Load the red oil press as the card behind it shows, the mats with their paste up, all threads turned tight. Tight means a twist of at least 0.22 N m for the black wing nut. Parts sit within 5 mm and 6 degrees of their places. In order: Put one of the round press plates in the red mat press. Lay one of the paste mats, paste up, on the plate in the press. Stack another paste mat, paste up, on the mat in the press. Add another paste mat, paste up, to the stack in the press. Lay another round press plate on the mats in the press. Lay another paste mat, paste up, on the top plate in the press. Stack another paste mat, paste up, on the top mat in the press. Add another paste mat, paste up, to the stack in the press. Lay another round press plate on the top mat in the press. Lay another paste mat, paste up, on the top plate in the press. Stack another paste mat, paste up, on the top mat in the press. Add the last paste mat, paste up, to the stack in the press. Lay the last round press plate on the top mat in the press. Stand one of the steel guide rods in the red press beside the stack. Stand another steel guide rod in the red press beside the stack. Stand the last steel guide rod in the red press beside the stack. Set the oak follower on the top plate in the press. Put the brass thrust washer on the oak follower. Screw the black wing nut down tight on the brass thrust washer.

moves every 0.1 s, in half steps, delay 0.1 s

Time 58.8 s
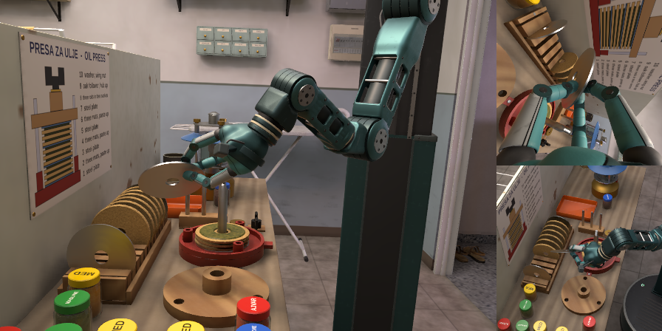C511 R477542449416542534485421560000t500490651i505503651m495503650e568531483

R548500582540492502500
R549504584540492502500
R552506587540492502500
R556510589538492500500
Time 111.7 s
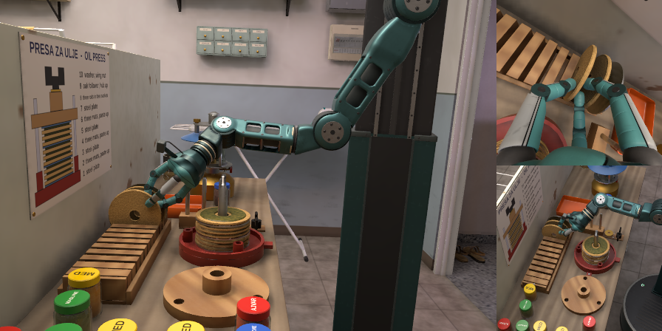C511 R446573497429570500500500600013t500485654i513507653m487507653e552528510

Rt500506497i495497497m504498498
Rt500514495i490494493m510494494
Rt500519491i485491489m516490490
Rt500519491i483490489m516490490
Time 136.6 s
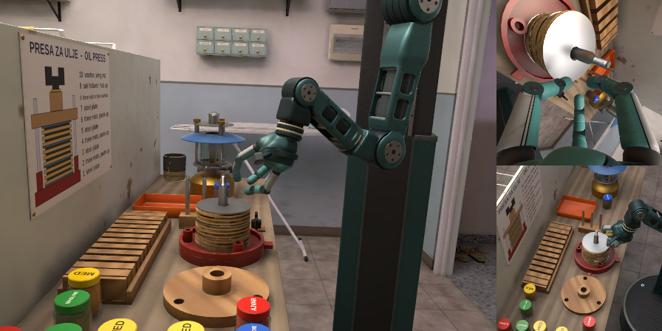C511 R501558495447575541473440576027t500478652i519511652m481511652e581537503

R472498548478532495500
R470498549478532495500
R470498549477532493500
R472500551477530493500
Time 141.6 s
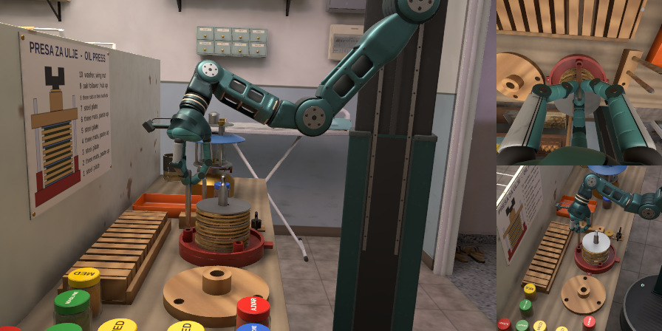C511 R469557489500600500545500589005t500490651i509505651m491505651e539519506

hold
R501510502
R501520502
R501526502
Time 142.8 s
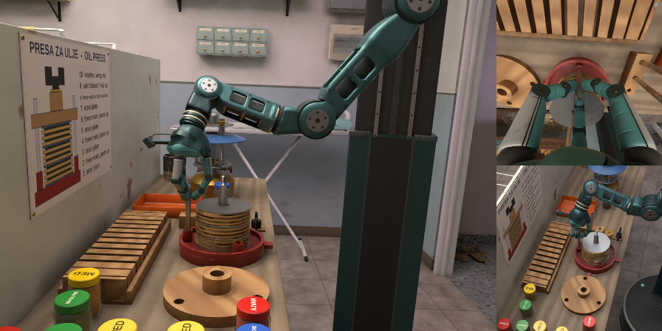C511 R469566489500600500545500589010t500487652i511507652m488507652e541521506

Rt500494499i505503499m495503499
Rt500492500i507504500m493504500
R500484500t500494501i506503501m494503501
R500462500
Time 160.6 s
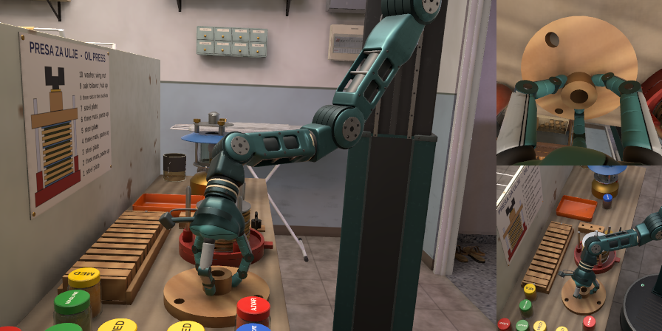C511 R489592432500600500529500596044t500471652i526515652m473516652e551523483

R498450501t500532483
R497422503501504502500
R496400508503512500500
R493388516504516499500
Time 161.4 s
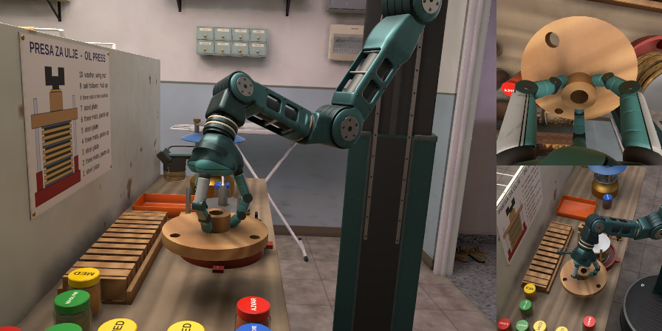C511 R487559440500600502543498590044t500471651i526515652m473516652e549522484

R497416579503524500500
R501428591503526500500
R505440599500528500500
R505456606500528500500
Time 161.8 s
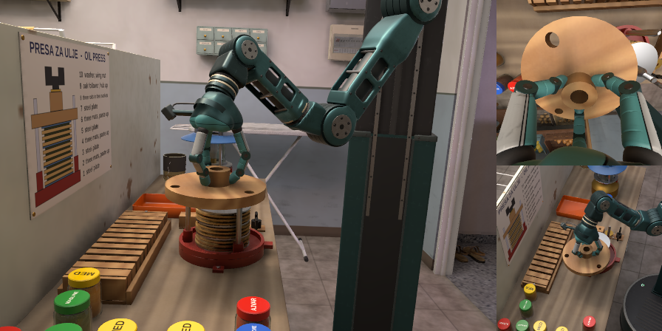C511 R487543456500600503558497581044t500471651i526515652m473516652e547523490

R506468610498530501500
R506486610498534501500
R505500606498536501500
R506514585497530500500
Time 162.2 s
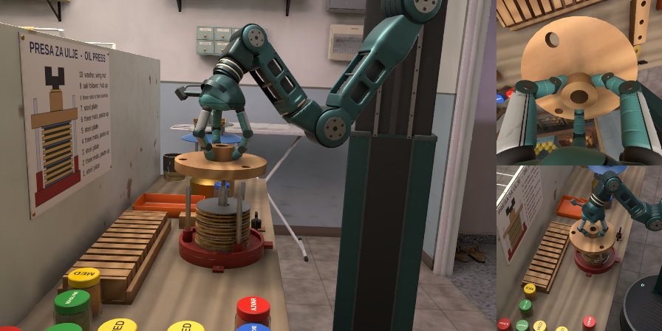C511 R488538478500600501575499566044t500471651i526515652m473516652e549526500

R503520559497522500500
R503514529498512501500
R500504510i460479474
Ri460479474
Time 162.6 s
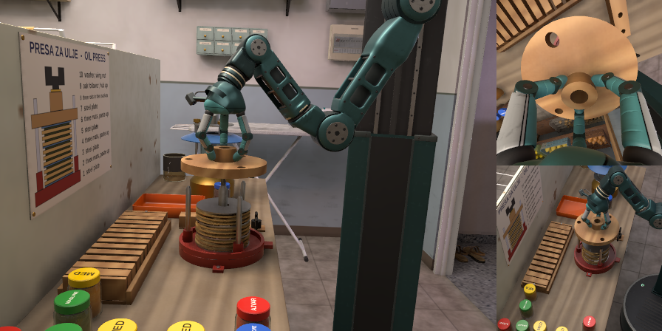C511 R488542489500600499583501555044t500471651i526515652m473516652e553528504

Ri460479474
R502500499i460479474
R503516500500502497500i460479474
R504536502i460479474
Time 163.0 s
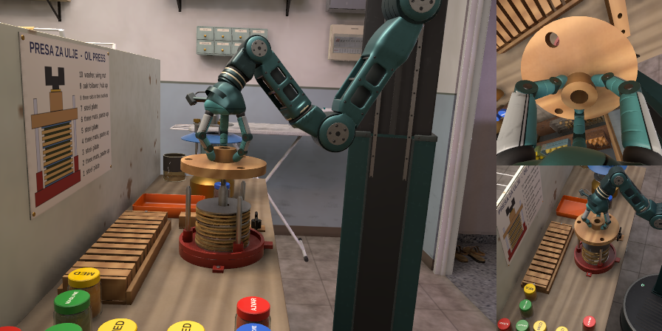C511 R488542489499600500583501555044t500471651i526515652m473516652e553528504

R504546502i460479474
R503546500i460479474
R500540500i460479474
R497536500t500532484i460479474
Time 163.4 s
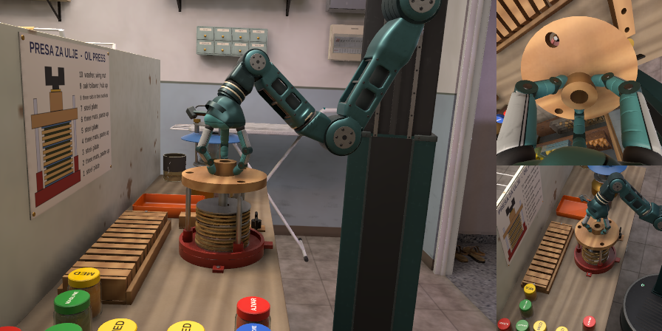C511 R489552489501600500584499554044t500471651i526515652m473516652e558531504

R499538498500498500500i460479474
R499542498i460479474
R500536500i460479473
R500526500t500525489i468484482m532482482
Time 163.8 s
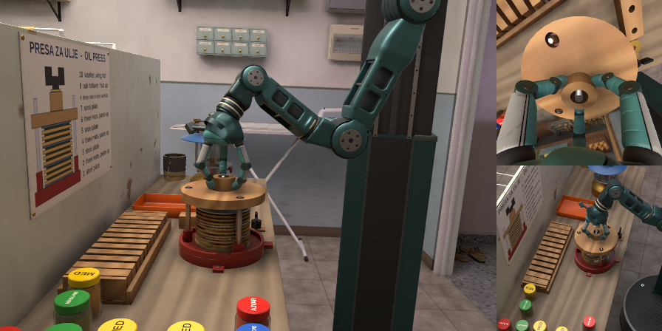C511 R488562489501600500583499555044t500471652i526515652m473516652e562532504

R500510500t500509497i488494496m512493496
Rt500499500i500500501m500500501
Rt500499500i501500500m499500500
Rt500499500i501501500m499501500
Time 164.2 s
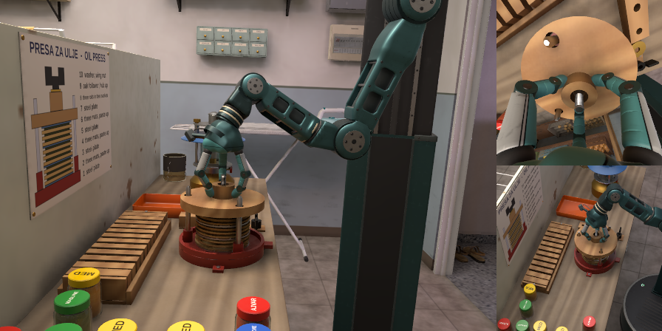C511 R488563489501600500583500555047t500469652i527516653m471517653e562532504

Rt500498499i501501499m499501499
Rt500494500i505503500m496502500
Rt500492500i507504500m493504500
Rm495503500
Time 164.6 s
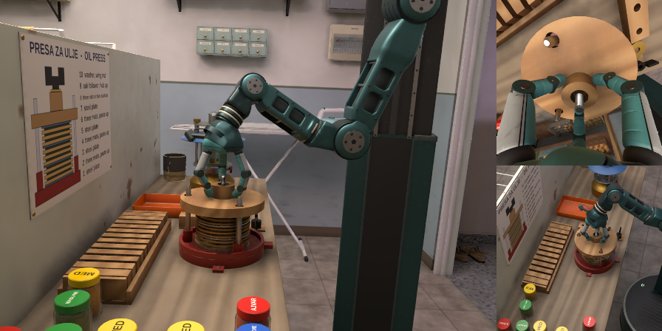C511 R488563489501600500583499555054t500465652i530518652m469518652e562532504

Ri503502500m498501500
R500498500
R500478500
R500452500
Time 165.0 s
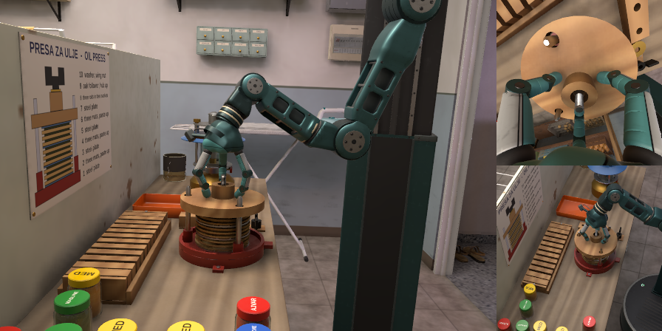C511 R488563489501600500583499555063t500460652i535520652m465520652e562532504

R501440502498502507500
R502446506494506515500
R504466530492510525500
R507484556491514530500
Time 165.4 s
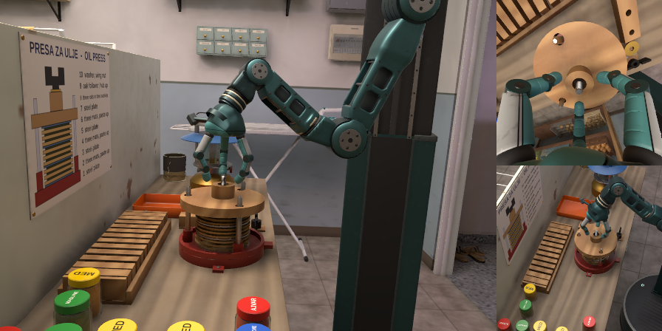C511 R488551490493600497585507553063t500460652i535520652m465520652e563533506

R511500584491516533500
R512508598492518535500
R514520604493520533500
R518528599495522532500
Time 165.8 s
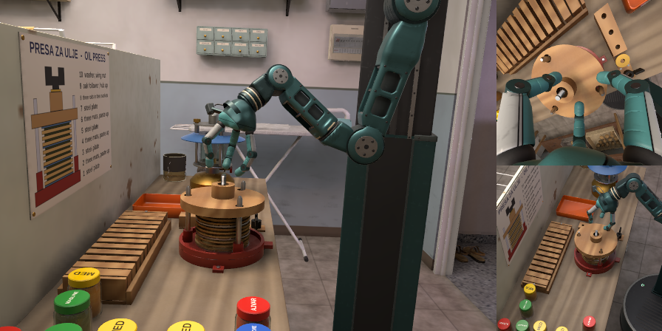C511 R489551507469595493586531541063t500460652i535520652m465520652e580537510

R519540585494522531500
R519550569492522532500
R519564549491524530500
R518576532491528527500
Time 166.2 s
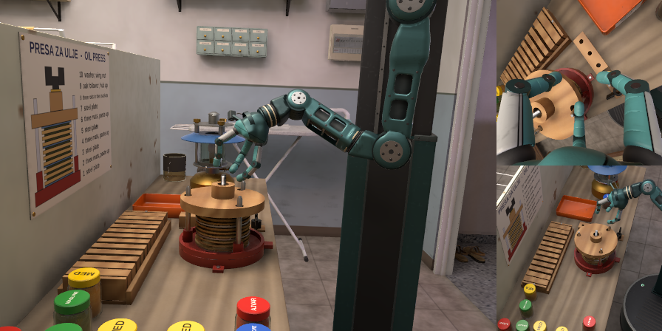C511 R492560524448585494582552526063t500460652i535520652m465520652e597538505

R515592519492528522500
R513602513490528516500
R508592509489524509500
R503572507491516502500
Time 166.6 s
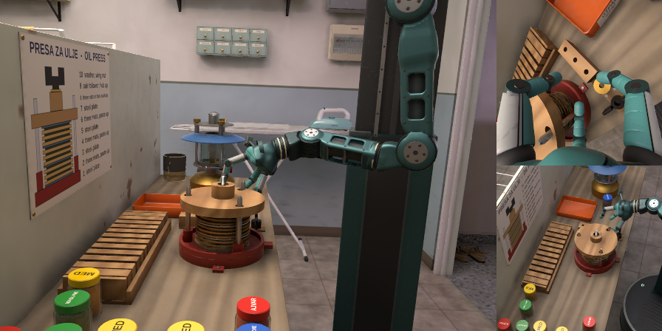C511 R495579528436577499577564506063t500460652i535520652m465520652e605537502

R499540506497508500500
hold
R500500500500500500500
hold
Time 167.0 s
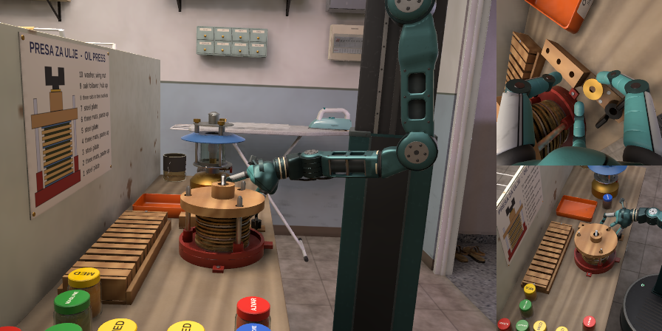C511 R495586529436577501577564500063t500460652i535520652m465520652e604537502

hold
R499512498
R497526500t500502500i498499500m502499500
R498532501t500507500i493496500m507496500
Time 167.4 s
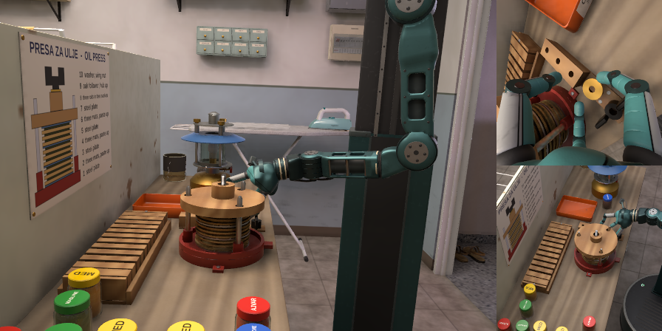C511 R495588528436577500577564500063t500460652i535520652m466520652e604537502

R498528501t500511501i490494500m510494500
R500518500t500510501i491495500m509495500
Rt500502500i496497499m504498499
Rt500501499i495497498m504497498
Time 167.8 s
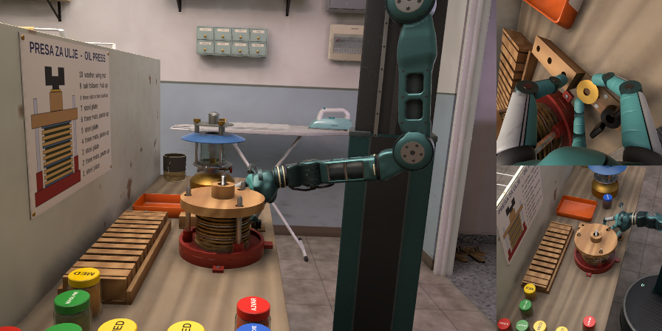C511 R495592529436577500577564500045t500470652i527516652m473516652e602537503

hold
hold
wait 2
R500478500498502501500
R500454500498500501500
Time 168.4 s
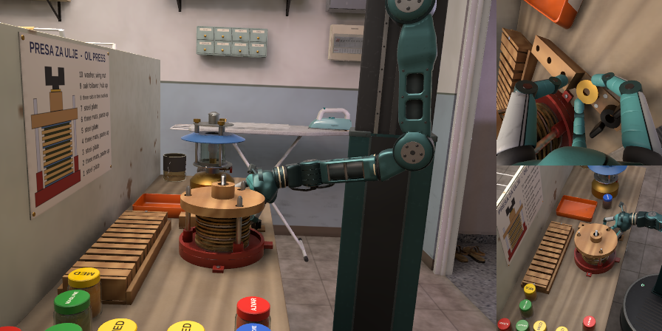C511 R495591529436577500577564499045t500471652i527516652m472516652e603537503

R499426498500496503500
R502410496501492504500
R507400489502490506500
R509396480503490503500
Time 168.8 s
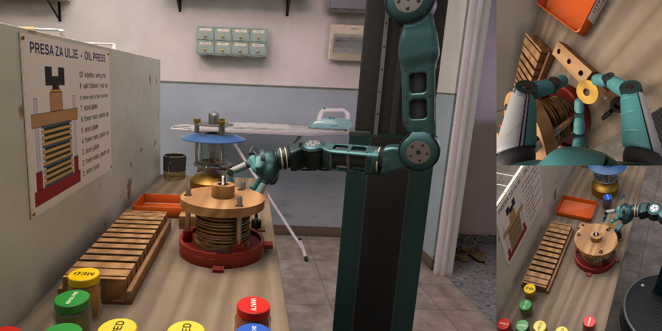C511 R496574528434575498575566503045t500471652i527516652m472516652e606537501

R507398467501490502500
R501402453500488500500
R491412441498486501500
R481422428497484500500
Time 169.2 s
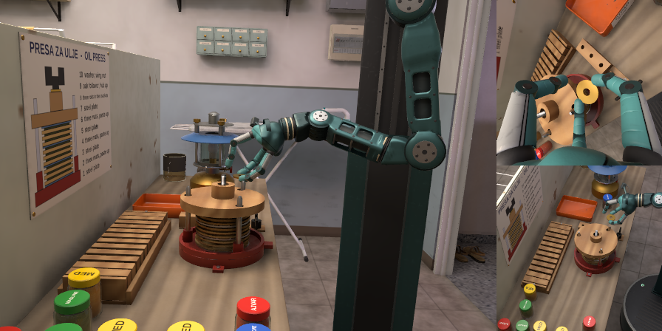C511 R496554519434575493574567510045t500471652i527516652m472516652e608536502

R474438416499482498500
R469454407499480498500
R469478404499478498500
R471494406497480497500
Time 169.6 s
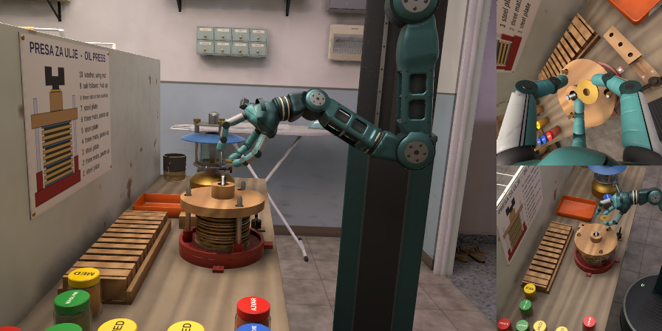C511 R490544500436575484573566520045t500471652i527516652m472516652e600538506

R476512425497484497500
R483520447500490497500
R493516475502494499500
hold
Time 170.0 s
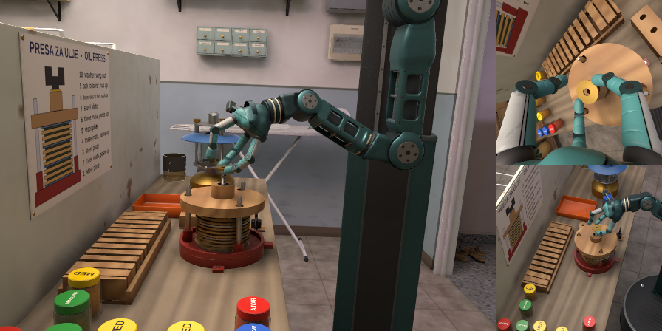C511 R487547488439577479572564526045t500471652i527516652m472516652e596538507

hold
R500500500
hold
hold
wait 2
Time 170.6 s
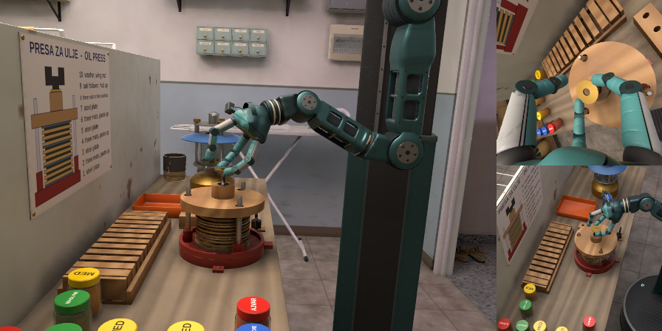C511 R487547488439577479572564526045t500471652i527516652m472516652e596538507

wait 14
R501506502
R501512502
R501516502
R501518502
R502522499
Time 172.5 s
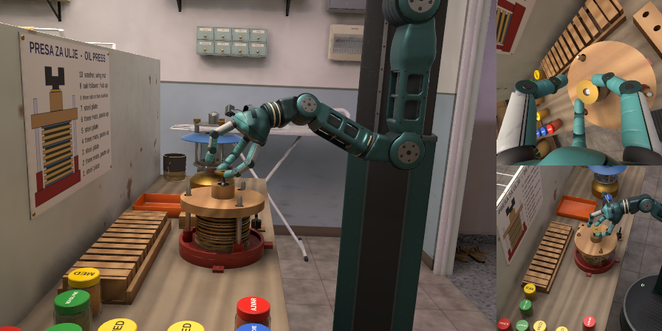C511 R487549488439577479572564526045t500471652i527516652m472516652e597538507

R500522500i496498499
R500514500t500498500i498499499m502499499
R500504500t500495500i502501500m498501500
Rt500493501i505503501m496503501
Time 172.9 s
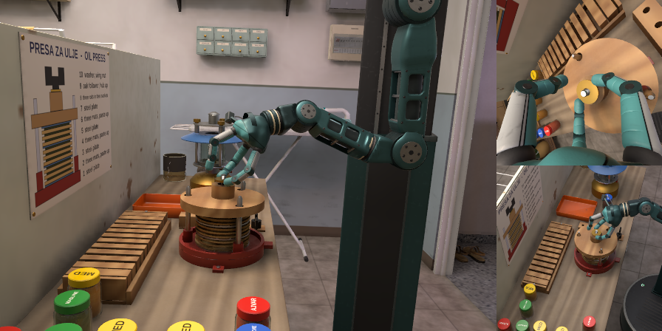C511 R487553488439577479572564526046t500470652i527516652m472516652e598538507

Rt500494501m496503501
Ri504502500
hold
R500496500
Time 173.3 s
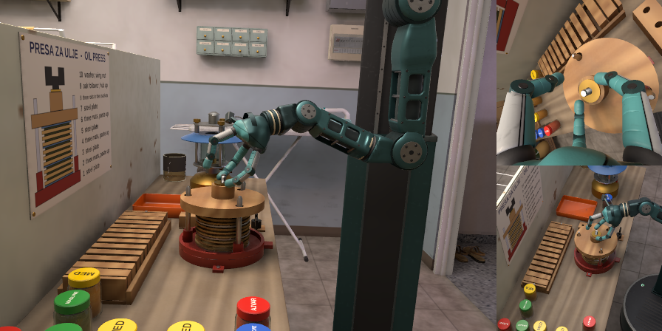C511 R487553488439577479572564526057t500463653i532518653m468518653e598538507

R500474500
R501454504499500498500t500503500i498499500m503498500
R509456521498500488500t500505500i493496500m505497500
R518474542498502476500t500506500i491495500
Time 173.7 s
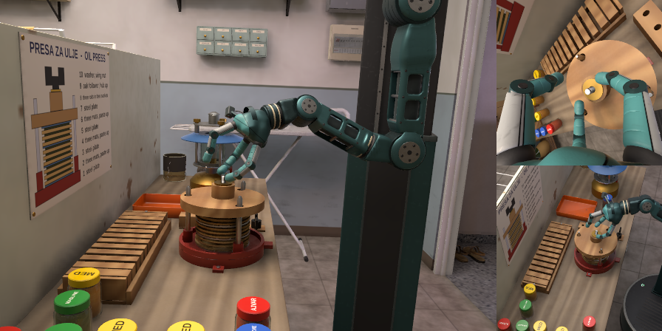C511 R487547489440577478573564526056t500464653i532518652m469518653e595538507

R528502564501504469500t500506500i496498500m505497500
R537528581503508469500t500505500i496498500m505497500
R544548587506512469500t500504499i496498499m506497498
R546554583506514469500t500502500i498499500m502499500
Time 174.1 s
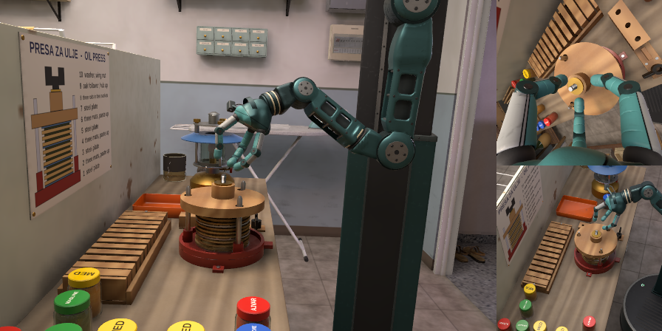C511 R494549503456588481585547523041t500471653i525515652m475515653e591538507

R544562577506514469500
R542568572507516471500
R538578564510518471500
R535584557510518471500
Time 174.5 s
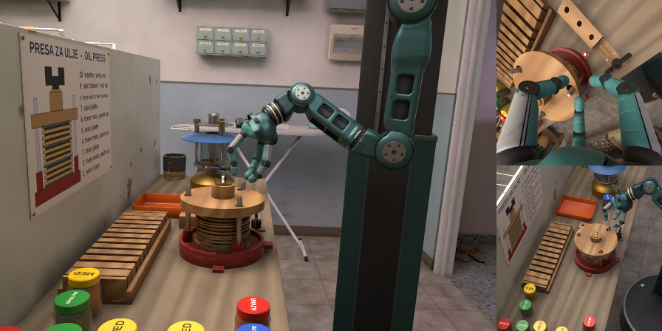C511 R504565520476597490596525513038t500473653i524514652m476514653e592538507

R530590547511518468500
R526590536509518470500
R513576520508516475500
R503558507507512484500
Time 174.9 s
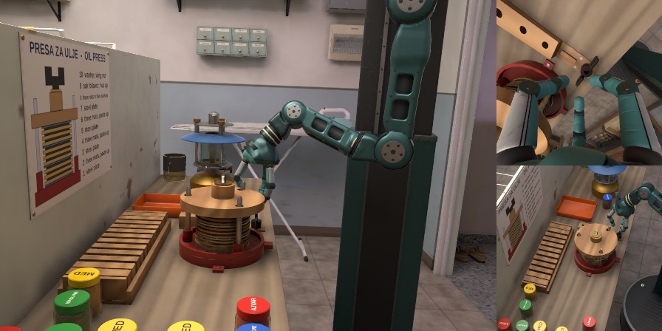C511 R510581528494600497600506503038t500473653i524514652m476514653e591538508

R500530500505506491500
R502510499
hold
hold
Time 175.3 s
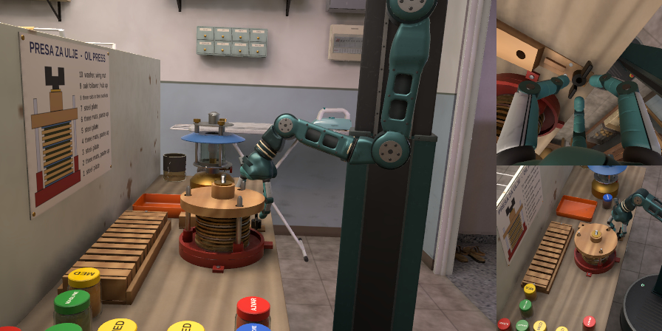C511 R510587528500600500600500499038t500473653i524514652m476514653e590538508

R498516501
R498532501t500503500i498499500m503498500
R498540501t500505500i496498500m505497500
R500536500t500505500
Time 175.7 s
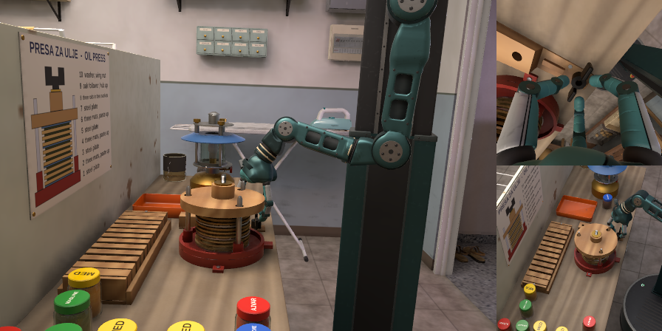C511 R510591528500600500600500499036t500474653i523513652m477513653e590538508

R500522500t500505500i496498500m505497500
Rt500505500i496498500m505497500
Rt500501500i496498500m505497500
Ri496497500m506497499
